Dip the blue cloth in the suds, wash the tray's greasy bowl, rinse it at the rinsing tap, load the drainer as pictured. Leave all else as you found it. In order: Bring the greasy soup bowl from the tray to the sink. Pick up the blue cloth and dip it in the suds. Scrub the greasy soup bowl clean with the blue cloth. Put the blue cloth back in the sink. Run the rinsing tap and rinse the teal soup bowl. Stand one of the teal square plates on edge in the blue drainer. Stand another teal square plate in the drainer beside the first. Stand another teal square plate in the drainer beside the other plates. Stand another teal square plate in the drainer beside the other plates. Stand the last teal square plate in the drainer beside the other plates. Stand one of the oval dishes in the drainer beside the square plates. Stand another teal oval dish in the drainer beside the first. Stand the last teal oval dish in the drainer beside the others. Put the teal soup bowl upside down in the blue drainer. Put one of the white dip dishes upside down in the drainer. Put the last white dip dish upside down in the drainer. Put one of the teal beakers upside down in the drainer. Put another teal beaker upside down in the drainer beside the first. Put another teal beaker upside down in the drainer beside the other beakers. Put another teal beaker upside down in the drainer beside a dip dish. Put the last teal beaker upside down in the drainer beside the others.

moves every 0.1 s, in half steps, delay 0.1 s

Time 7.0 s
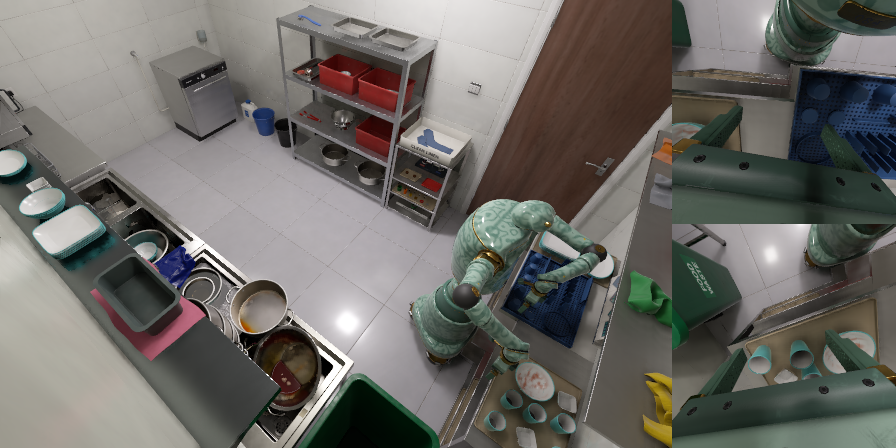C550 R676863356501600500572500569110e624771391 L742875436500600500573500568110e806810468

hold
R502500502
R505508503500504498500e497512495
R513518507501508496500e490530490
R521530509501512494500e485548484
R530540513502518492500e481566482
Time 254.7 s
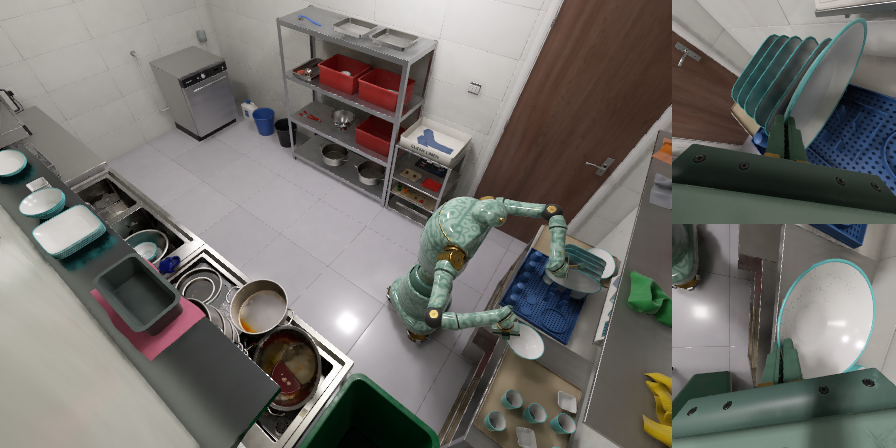C550 R707879394540591493587459473003e616849405 L814869482568562540481567428003e784813531

L523558489517498526500
L521558490513498525500
L516550493509500522500
L513538499506502518500
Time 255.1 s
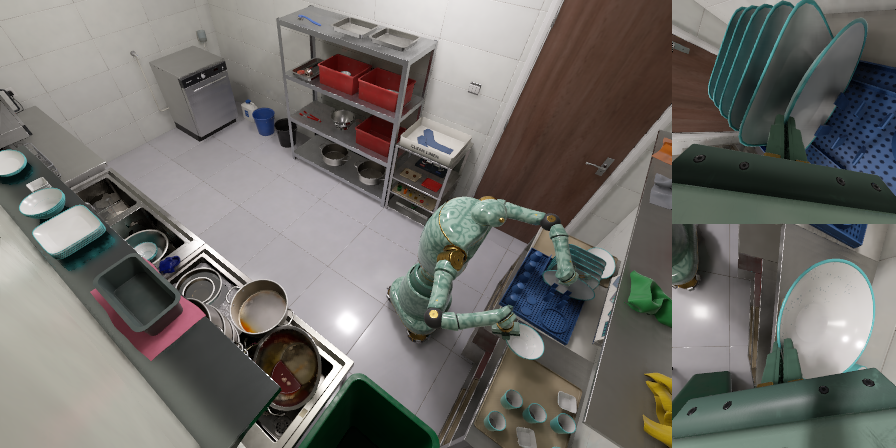C550 R707879394540591493587459473003e616849405 L818880481556568547470569434003e786826526

L506524499502502509500
L502514500499500504517
L500504502
L500500502
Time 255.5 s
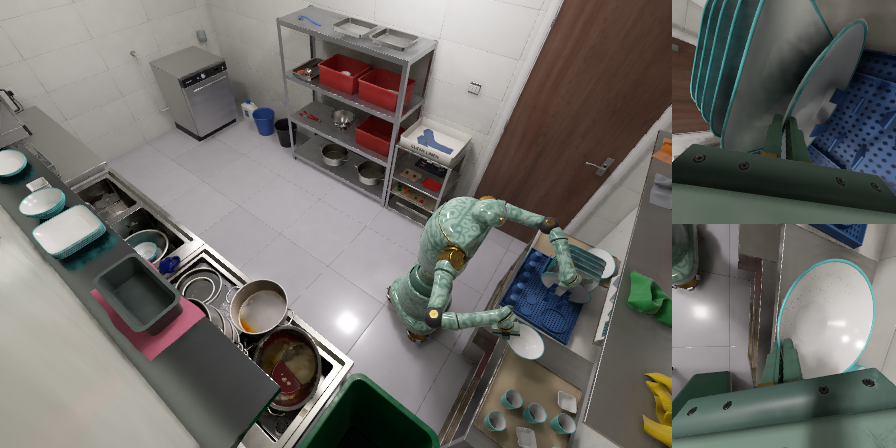C550 R707879394540591493587459473003e616849405 L819884481553571547467568435020e786829526

hold
hold
hold
hold
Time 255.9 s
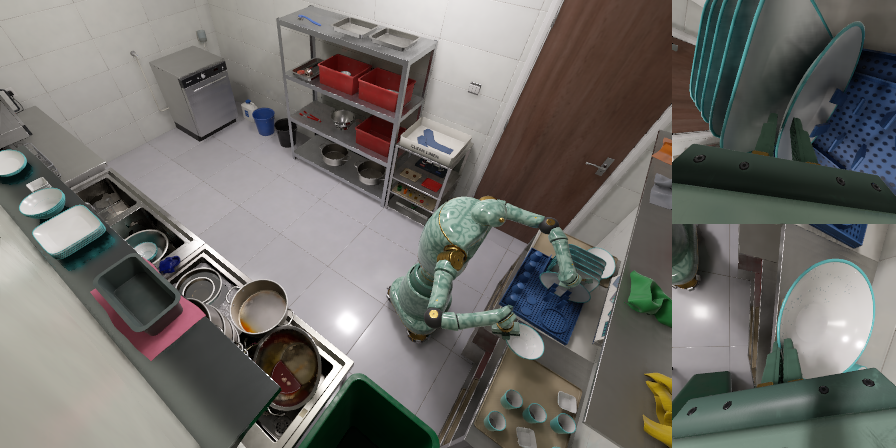C550 R707879394540591493587459473003e616849405 L819884481553571547467568435020e786829526

L493490496
L484476488
L474458486496498501500
L469444493490494500500
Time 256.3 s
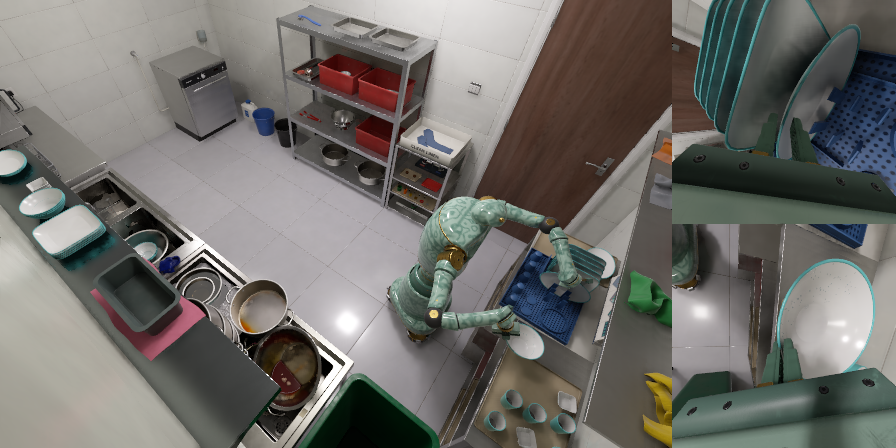C550 R707879394540591493587459473003e616849405 L815878478552572546467567433020e784826524

L474436517480490500500
L484432544469484500500
L500434566461478500500
L516440577457476499500
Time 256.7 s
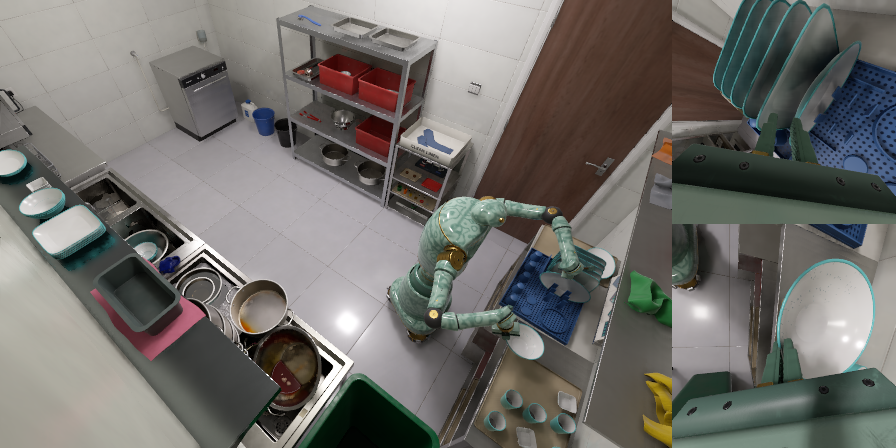C550 R707879394540591493587459473003e616849405 L812865486549579536476552418020e788812538

L538452580457476499500
L557462580459476499500
L569470578459476499500
L573472577459478499500
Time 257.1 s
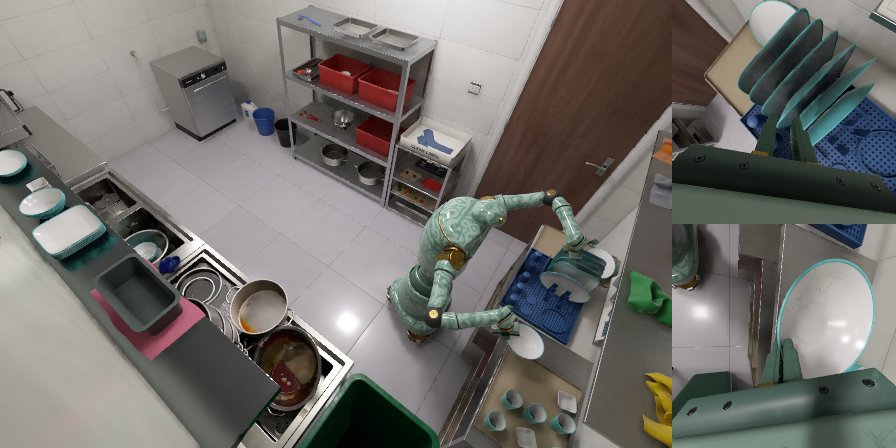C550 R707879394540591493587459473003e616849405 L825856504545588515493521402020e795811565

L577472578460478497500
L577474578460478497500
L576474576460478497500
L578474576460478497500
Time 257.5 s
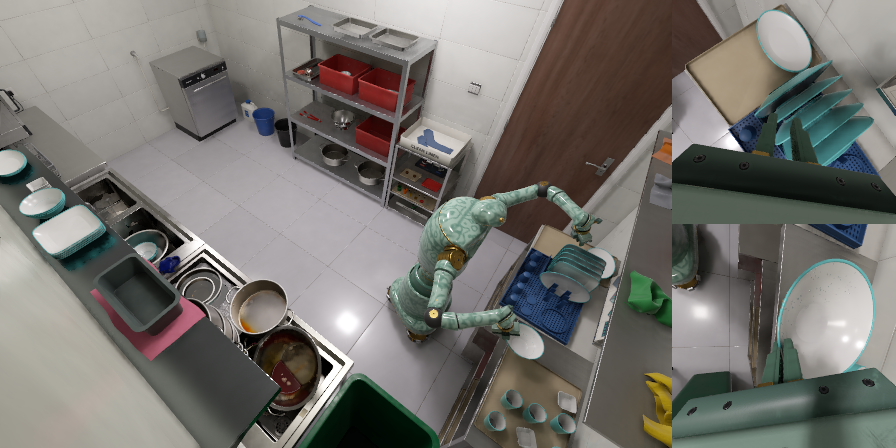C550 R707879394540591493587459473003e616849405 L842851520545589496509490401020e796819588

L576476574460478497500
L574488567460478497496
L568514554462480498500
L559546539466482497500
